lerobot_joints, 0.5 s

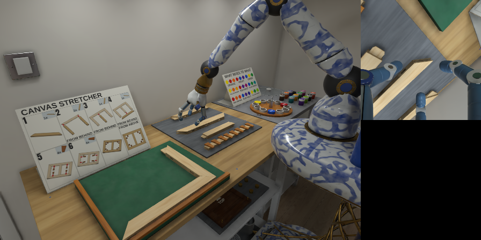R joints -19 37 2 106 -1 16 6, 569 195 907, 33 14 -93, 90 24 36, 69, tips 0 -42 146, 37 21 146, -37 21 146. Torso joints 572. Base. Camera -106 833 1325, 69 -59 -42, -66 -75 -2
{"j1.pos": -19.3, "j2.pos": 37.0, "j3.pos": 1.7, "j4.pos": 106.3, "j5.pos": -0.7, "j6.pos": 15.5, "j7.pos": 5.9, "grip.pos": 48, "thumb_x.pos": 0.0, "thumb_y.pos": -42.1, "thumb_z.pos": 146.4, "index_x.pos": 36.8, "index_y.pos": 21.3, "index_z.pos": 146.2, "middle_x.pos": -37.0, "middle_y.pos": 21.1, "middle_z.pos": 145.9, "t1.pos": 571.7, "forward.pos": 0.0, "left.pos": 0.0, "turn_left.pos": 0.0}

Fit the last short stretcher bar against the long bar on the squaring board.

{"j1.pos": -1.5, "j2.pos": 42.0, "j3.pos": 15.3, "j4.pos": 98.2, "j5.pos": -24.7, "j6.pos": 20.5, "j7.pos": -39.0, "grip.pos": 49, "thumb_x.pos": 0.0, "thumb_y.pos": -42.0, "thumb_z.pos": 146.5, "index_x.pos": 37.1, "index_y.pos": 21.4, "index_z.pos": 146.3, "middle_x.pos": -37.2, "middle_y.pos": 21.3, "middle_z.pos": 146.0, "t1.pos": 571.7, "forward.pos": -0.1, "left.pos": 0.1, "turn_left.pos": 0.0}
